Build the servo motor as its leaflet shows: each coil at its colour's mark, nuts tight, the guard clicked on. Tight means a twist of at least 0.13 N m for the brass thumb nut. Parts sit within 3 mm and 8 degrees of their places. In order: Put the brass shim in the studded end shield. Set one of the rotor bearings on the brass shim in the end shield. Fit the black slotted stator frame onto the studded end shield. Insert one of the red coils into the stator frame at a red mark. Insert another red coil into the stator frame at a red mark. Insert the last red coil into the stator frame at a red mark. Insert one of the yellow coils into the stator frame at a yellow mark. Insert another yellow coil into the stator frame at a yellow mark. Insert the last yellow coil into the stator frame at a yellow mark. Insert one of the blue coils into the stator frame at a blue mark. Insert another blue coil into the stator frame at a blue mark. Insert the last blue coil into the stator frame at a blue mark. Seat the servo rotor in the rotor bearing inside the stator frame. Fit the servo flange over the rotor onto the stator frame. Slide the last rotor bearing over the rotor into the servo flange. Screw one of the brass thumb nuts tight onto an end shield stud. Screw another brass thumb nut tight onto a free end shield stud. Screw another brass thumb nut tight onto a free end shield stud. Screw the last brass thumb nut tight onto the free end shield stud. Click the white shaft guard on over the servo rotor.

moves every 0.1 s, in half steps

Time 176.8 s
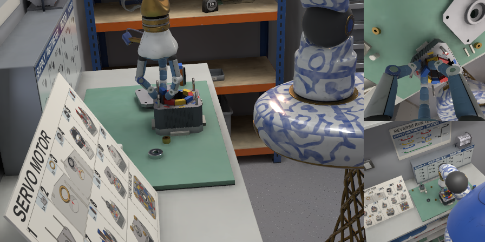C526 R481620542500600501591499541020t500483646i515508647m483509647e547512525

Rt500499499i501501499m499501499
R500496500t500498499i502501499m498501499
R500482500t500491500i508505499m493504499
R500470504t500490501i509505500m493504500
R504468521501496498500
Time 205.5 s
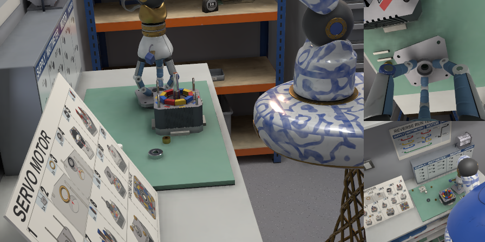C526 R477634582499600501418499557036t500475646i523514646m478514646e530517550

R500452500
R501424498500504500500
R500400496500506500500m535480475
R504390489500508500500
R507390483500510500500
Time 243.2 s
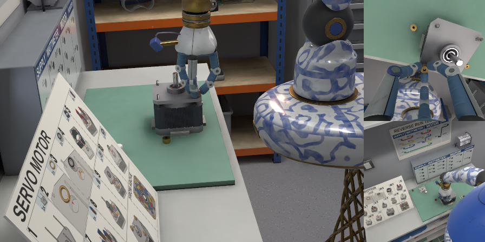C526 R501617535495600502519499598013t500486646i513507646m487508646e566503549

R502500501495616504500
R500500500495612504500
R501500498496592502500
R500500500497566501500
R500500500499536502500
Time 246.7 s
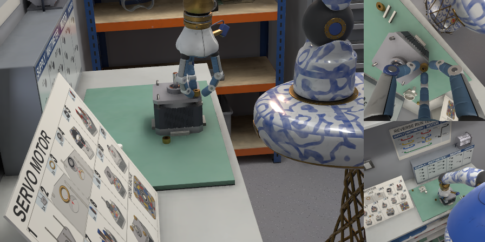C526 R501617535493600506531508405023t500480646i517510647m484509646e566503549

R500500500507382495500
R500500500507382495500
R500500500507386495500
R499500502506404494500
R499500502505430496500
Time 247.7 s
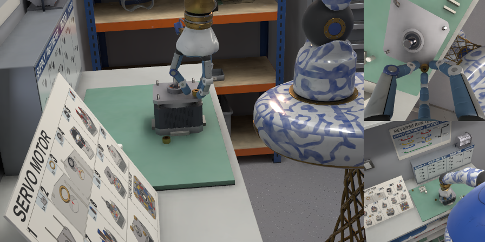C526 R501617535492600505600508496023t500480646i517510647m484509646e567503549

R502500501498508499500t500505500i495497499m503498500
R502500501497510498500i495497500m503498501
R502500501497512498500t500505500i496497500m503498500
R500500500497530501500t500500499i501500500m504498500
R501500498497554501500i501500500m505498500
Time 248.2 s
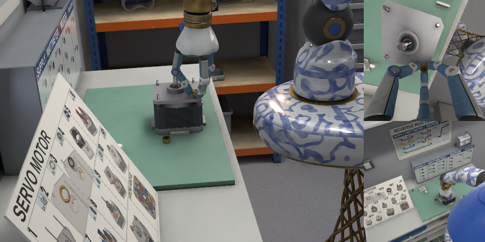C526 R501617535494600503597507476016t500483647i514507647m487507647e567503549

R501500498496582502500t500504498i494497497m504498498
R498500499496606502500t500510497i489494495m507495496
R498500499496616502500t500514495i484492492m510492493
R498500499496618502500t500513494i486491492m511491492
R498500499496618502500
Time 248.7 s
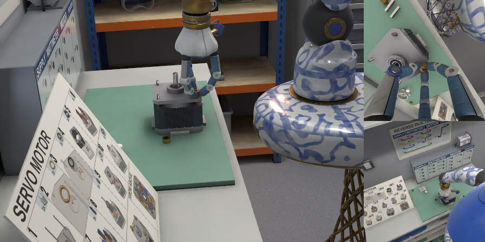C526 R501617535495600504543506410012t500484647i511508646m489507646e565503549

R498500499496620502500m510491493
R498500499496620502500
R498500499497618505500
R499500502497618505500i488490492
R499498502495618504500
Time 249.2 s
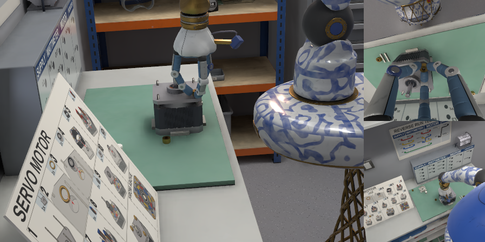C526 R501617535497600505430501428012t500484647i511507646m489507646e564503549

R499500502495618504500
R499500502495618504500
R499500502495620504500m510491493
R499500502496620502500i489489493
R502500501496618502500
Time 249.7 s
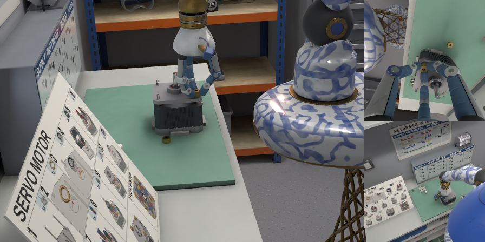C526 R501617535498600503402497519012t500484647i512507646m488506646e564503549

R502500501495618504500
R502500501495618504500
R502500501495618504500
R502500501497620505500
R502498501498620503500
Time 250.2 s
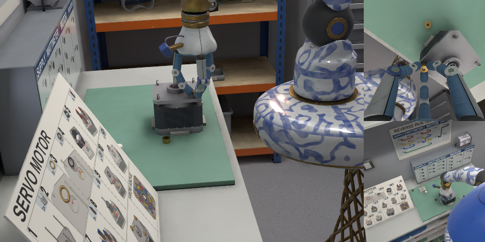C526 R501617536496600501473498596012t500485647i512506647m488506646e565503549

R503500499496618502500
R503500499495618504500
R503498499495618504500
R501500498496614502500
R501500498499596502500
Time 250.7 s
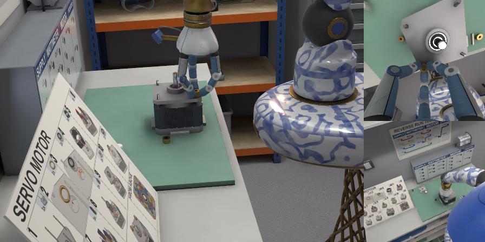C526 R502617535494600501579504562012t500484647i513506647m489506646e567503549

R501498498499570502500
R500498500499538502500i488490492m509491494
hold
Rt500511495i490491493m507492495
Rt500509496i492493495m505494496
Rt500507497i494494496m504495497
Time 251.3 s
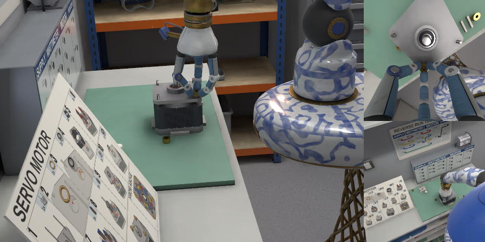C526 R502617535494600502591505541013t500484647i512506647m488506646e567503549

R500498500503496502500t500502499i498498499m502498499
R498498499505492503500t500499500i501500500m501500500
Ri501501500m499500500
R500500500502492501500t500498500i502501500m499501500
R500498500503472499500t500498499m498501499
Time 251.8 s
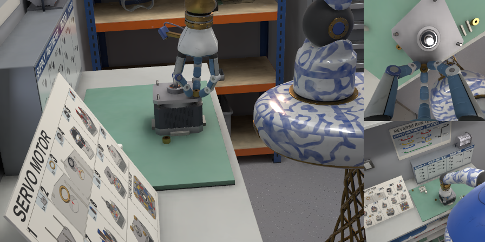C526 R501617535492600505587505548017t500482647i514507647m486508647e567503549

R500498500505446496500t500497500i502501500m498501500
R498498499506418494500t500499500i502501500m498501500
R498500499506394494500i502502500m498501500
R500500500506384494500
R499500502506382494500m499501500
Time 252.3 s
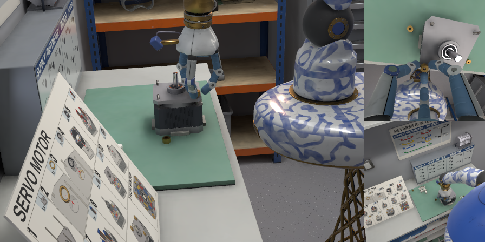C526 R501617535493600505519497598022t500481647i517509647m484509646e567503549

R499498502507382495500
R500498500507382495500
R500500500507382492500
R498500499507382492500
R498500499506382494500
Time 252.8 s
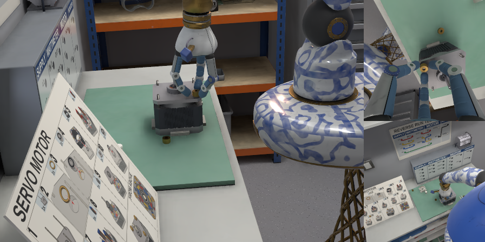C526 R501617535494600505421492561022t500481647i517509647m484509646e566503549

R500500500506382494500
R500500500508382493500
R500500500508382493500
R501500498506382494500
R500500500506382494500
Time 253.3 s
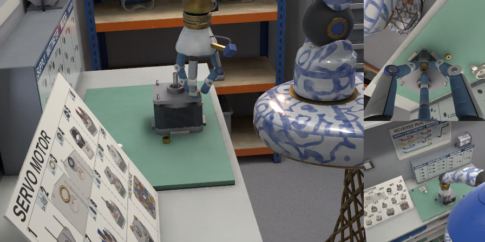C526 R501617535494600505410496457022t500481647i517509647m484509646e566503549

R500500500508382493500
R500500500508382493500
R501498498506382494500
R502498501506382494500
R502500501507380495500
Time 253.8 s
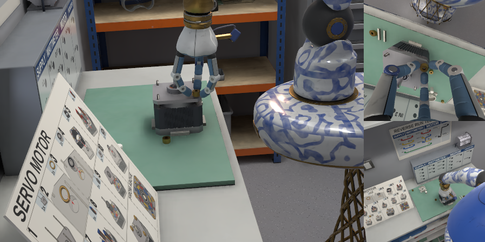C526 R501617535493600505498505400022t500481647i517509647m484509646e566503549

R500500500508380493500
R500500500508382493500
R500500500507382495500
R502500501506382494500
R502500501506386494500
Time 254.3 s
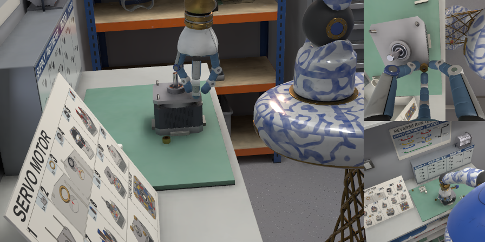C526 R501617535493600505588509453022t500481647i517509647m484509646e567503549

R500500500506404494500
R500500500505430496500
R500500500503462499500
hold
R500500500500498500500
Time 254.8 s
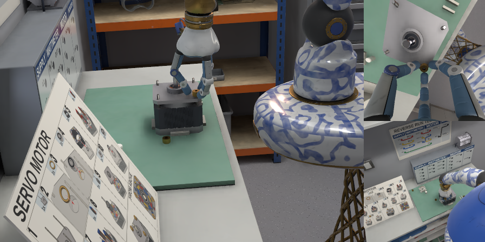C526 R501617535492600505600508495022t500481647i517509647m484509646e567503549

hold
hold
R500500500497504501500t500503500i497498500m502499501
R502502501497508501500t500505500i495497500m503498501
R502502501497508498500t500505500i495497500m504498500
